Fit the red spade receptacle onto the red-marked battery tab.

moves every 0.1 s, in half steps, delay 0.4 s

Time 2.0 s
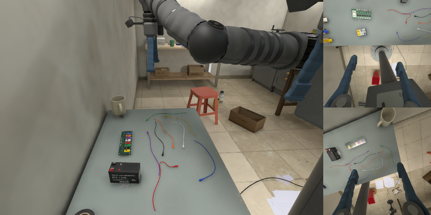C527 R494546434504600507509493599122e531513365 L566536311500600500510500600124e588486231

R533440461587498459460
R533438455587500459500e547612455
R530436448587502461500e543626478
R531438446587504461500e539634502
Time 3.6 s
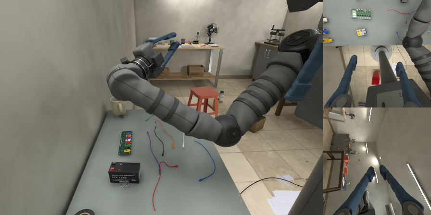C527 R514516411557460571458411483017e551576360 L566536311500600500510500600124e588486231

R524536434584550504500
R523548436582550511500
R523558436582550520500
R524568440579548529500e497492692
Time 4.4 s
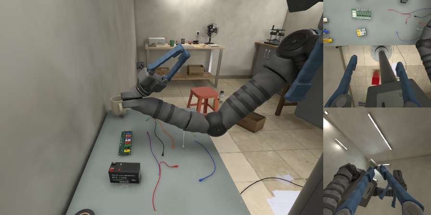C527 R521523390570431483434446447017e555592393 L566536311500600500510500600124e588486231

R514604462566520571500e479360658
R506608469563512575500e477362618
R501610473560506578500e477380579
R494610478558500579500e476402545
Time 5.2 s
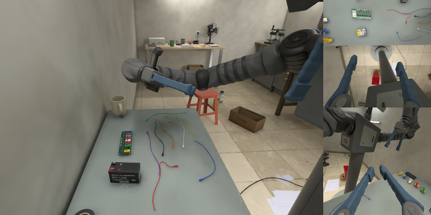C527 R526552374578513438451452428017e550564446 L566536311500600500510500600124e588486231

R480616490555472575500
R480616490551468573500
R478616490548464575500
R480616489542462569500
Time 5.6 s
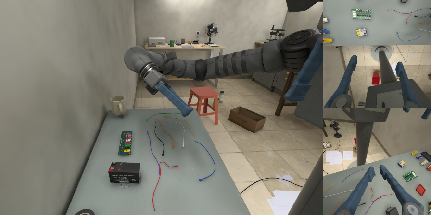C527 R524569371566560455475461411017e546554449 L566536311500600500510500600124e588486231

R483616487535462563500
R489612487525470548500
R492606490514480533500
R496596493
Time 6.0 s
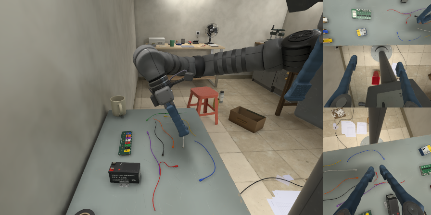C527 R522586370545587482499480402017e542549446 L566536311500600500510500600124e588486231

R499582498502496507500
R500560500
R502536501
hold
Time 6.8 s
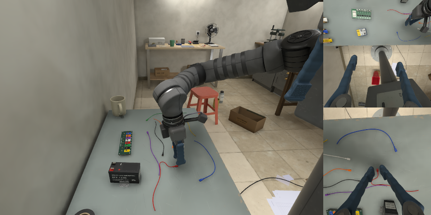C527 R519614368517598504521500402017e542556441 L566536311500600500510500600124e588486231

R499530502
R499538502500506500500
R499536502
R498528499
R500524500
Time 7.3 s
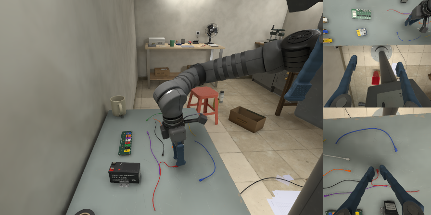C527 R519616368517599504520500402017e543557441 L566536311500600500510500600124e588486231

hold
hold
hold
hold
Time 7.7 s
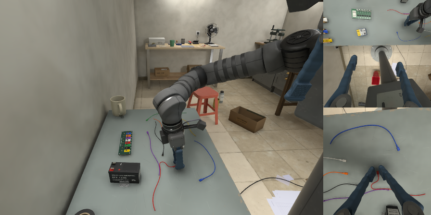C527 R519621368517599504518500402011e544559441 L566536311500600500510500600124e588486231

R500510500501500498495
R500510500501500498495
R500510500501500498495
hold
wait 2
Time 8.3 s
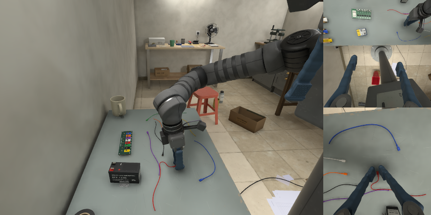C527 R519621368516599503518500402011e544560441 L566536311500600500510500600124e588486231

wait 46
R500500500
R500490500
R500464500
R498434499500496500500
R494418498500486500500
R490418497500474500500
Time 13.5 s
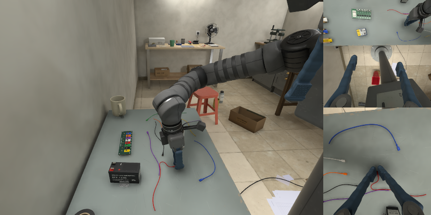C527 R519622368517598503518500402004e544560441 L566536311500600500510500600124e588486231

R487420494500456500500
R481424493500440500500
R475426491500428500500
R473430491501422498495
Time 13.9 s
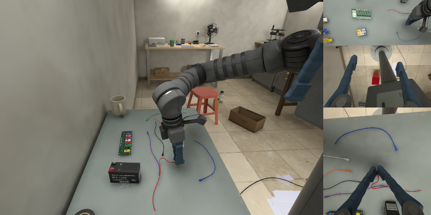C527 R519614368517599504520500402004e542556441 L566536311500600500510500600124e588486231

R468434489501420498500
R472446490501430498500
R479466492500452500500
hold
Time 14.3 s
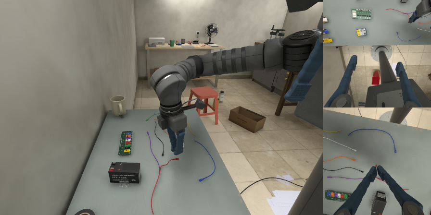C527 R516602367515599508546500411002e537546439 L566536311500600500510500600124e588486231

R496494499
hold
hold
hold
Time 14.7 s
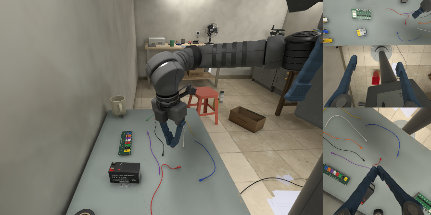C527 R512594365512598513574500433000e533536435 L566536311500600500510500600124e588486231

R508502500495512505517
R515508500489522510500
R523520500481536518500
R525536500477546523500
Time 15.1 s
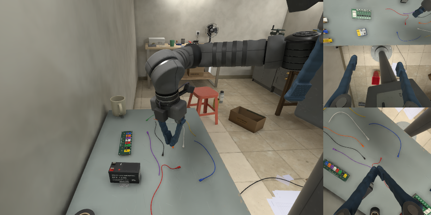C527 R511593365511599514579500438000e533535435 L566536311500600500510500600124e588486231

R523556500476552527500
R516572500478554529500
R512578501481548526500
R508576500486540523500
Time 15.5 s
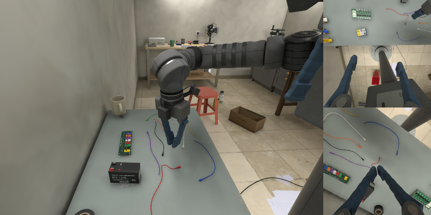C527 R514594365506600507571500429013e535538438 L566536311500600500510500600124e588486231

R504568499490526516500
R502558499
R500540500
R500522500499502502500
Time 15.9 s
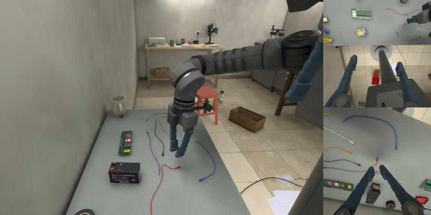C527 R516605365492600496549500413017e543548447 L566536311500600500510500600124e588486231

hold
hold
hold
hold
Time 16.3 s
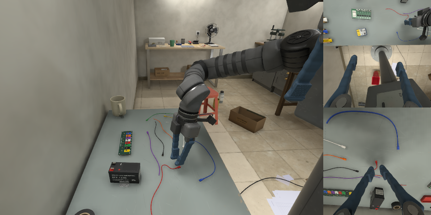C527 R517613365486599493542500409017e547555450 L566536311500600500510500600124e588486231

R502518501500502500494
R502534501
R501542502
R499538502
R500530500
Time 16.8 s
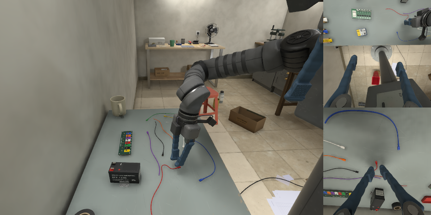C527 R516614365486599494541500409017e548555450 L566536311500600500510500600124e588486231

R500524500
hold
hold
hold
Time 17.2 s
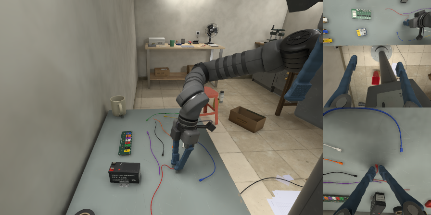C527 R517620365486599494540500408011e549557450 L566536311500600500510500600124e588486231

hold
R500508500500500500495
R500508500500500500495
R500508500500500500495
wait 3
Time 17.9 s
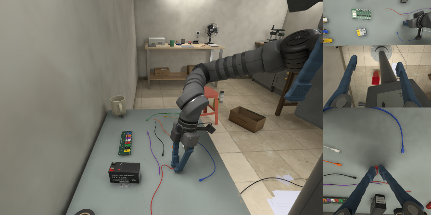C527 R517621365486599494540500408011e549558450 L566536311500600500510500600124e588486231

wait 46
R500500500
R500488500
R498462499
R496434499500498500500
R495420497500488500500
R491418496500474500500
R489422495500454500500
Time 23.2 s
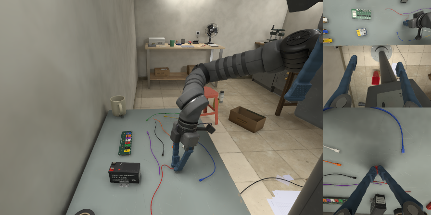C527 R517621365486599494540500408005e549558450 L566536311500600500510500600124e588486231

R484422492500438500500
R480426489500428500500
R474428487501422498500
R471434486501420498500
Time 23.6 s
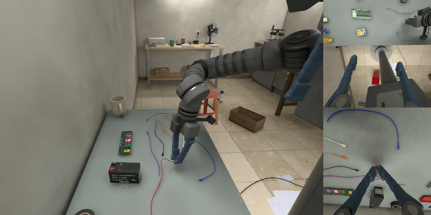C527 R516611365486599493545500411005e547553450 L566536311500600500510500600124e588486231

R467440485500420500500e479464486
R465448484500420500500
R463454484500420500500
R461460483500418500500
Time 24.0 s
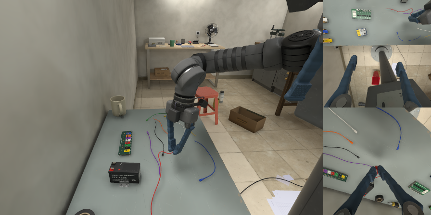C527 R514601364488599489569500428005e544546450 L566536311500600500510500600124e588486231

R459466483498418499500
R455472482498418499500
R453478481498420499500
R453484481499420502500
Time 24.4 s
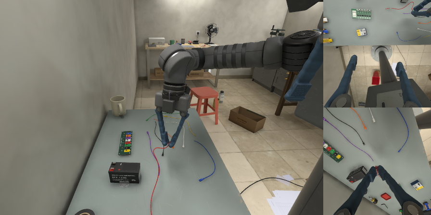C527 R508591361495599486595500468004e541540447 L566536311500600500510500600124e588486231

R451488481499420502500
R451494483499420502500
R448500484499420502500
R450508485499418502500
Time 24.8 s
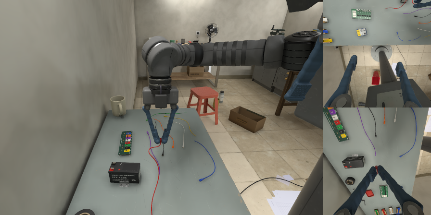C527 R501586358502599484599499511004e537535442 L566536311500600500510500600124e588486231

R448514484499418502500
R450520485500418500500
R450524487500420500500
R452528487499420502500
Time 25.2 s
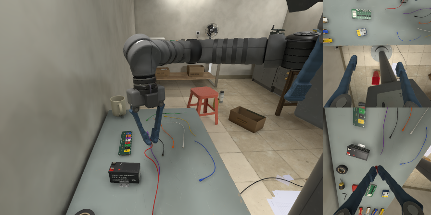C527 R495585356508599486588500547004e532530435 L566536311500600500510500600124e588486231

R453534490499420502500
R457536491501424502500
R458540493501432502500e488506437
R458546493501448502500
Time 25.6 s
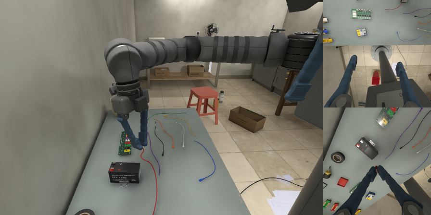C527 R486587353514599491556500583004e528526425 L566536311500600500510500600124e588486231

R458556495499466502500
R462562496
R468558498
R478542498
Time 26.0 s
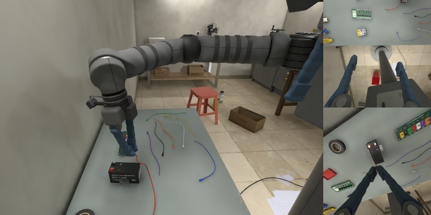C527 R480592352516599496522500597004e526525414 L566536311500600500510500600124e588486231

R488524499
hold
hold
hold
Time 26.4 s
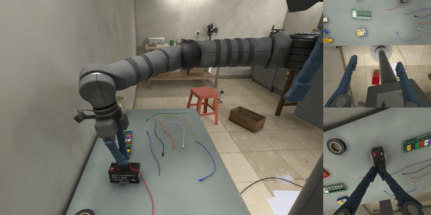C527 R473601351516599499503500600004e525529406 L566536311500600500510500600124e588486231

R494512500
R490520499500498500500
R488522499
R488516499
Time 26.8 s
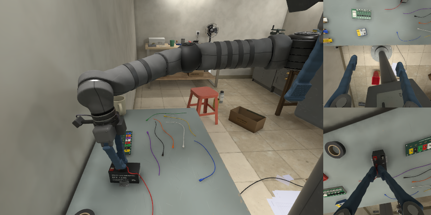C527 R471604351516599499503500600004e525530405 L566536311500600500510500600124e588486231

hold
R494504500
hold
hold
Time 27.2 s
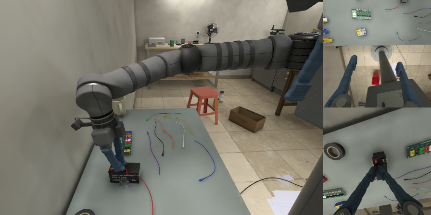C527 R470607351516599499502500600004e525532403 L566536311500600500510500600124e588486231

hold
R498500501
R496500501
R491500502501500502500
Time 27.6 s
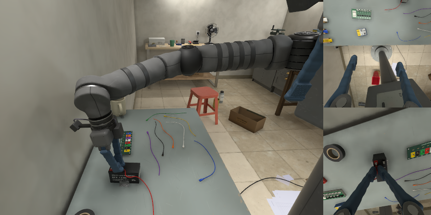C527 R469608351516599499502500600004e525532401 L566536311500600500510500600124e588486231

R490500499
hold
R494500500499502502500
hold
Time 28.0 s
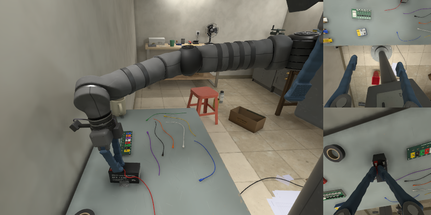C527 R469608351516599499502500600004e525532401 L566536311500600500510500600124e588486231

hold
R496500501499500502500
hold
hold
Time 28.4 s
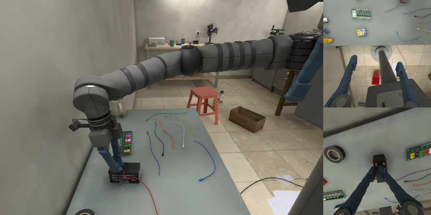C527 R468608351515599500503500600004e525532400 L566536311500600500510500600124e588486231

hold
hold
hold
R492502500
R487504501499500502500
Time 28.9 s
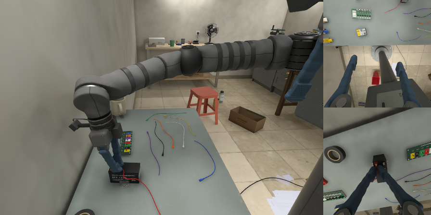C527 R468608351515599500503500600004e525532401 L566536311500600500510500600124e588486231

R484506500501500504500
R481508501
R481508501500500506500
R481506501
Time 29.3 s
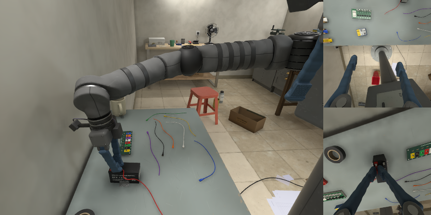C527 R468608351515599500503500600004e525532401 L566536311500600500510500600124e588486231

hold
hold
R498502499
R504498499498500499500
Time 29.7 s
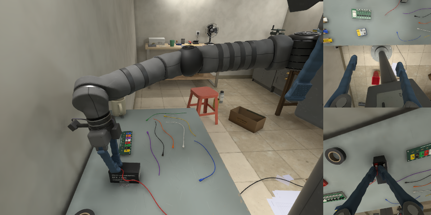C527 R467608351513599500503500600006e525532399 L566536311500600500510500600124e588486231

R506498500501500498500
hold
hold
hold
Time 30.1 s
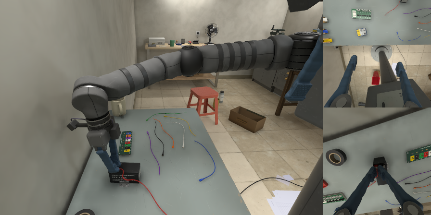C527 R466608351512599500503500600005e525532399 L566536311500600500510500600124e588486231

hold
hold
R502500499498500499508
hold
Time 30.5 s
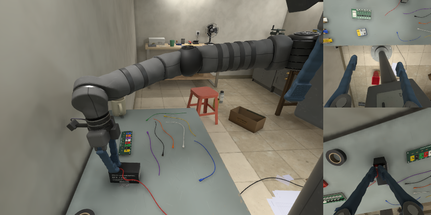C527 R466608351512599500503500600006e525532399 L566536310500600500510500600124e588486231

R506500500499500498500
R515498500499498496500
R516500500
R510504501
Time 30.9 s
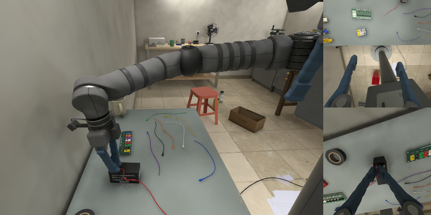C527 R466608351513599500503500600005e525532400 L566536311500600500510500600124e588486231

R504504501501500498500
hold
hold
hold
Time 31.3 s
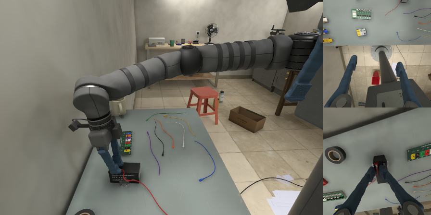C527 R468608351514599499503500600014e525532401 L566536311500600500510500600124e588486231

R502502499
R504502499501500498500
hold
hold
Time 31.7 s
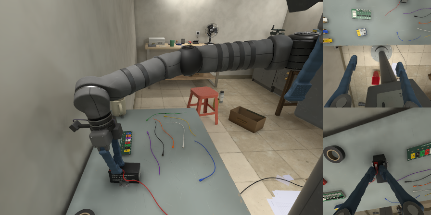C527 R468608351515599499503500600014e525532401 L566536311500600500510500600124e588486231

hold
R502502501500500500486
hold
R502502501
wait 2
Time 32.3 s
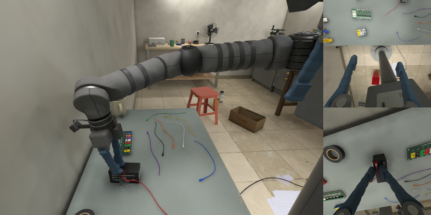C527 R469608351516599500503500600014e525532400 L566536311500600500510500600124e588486231

hold
hold
hold
R496500499
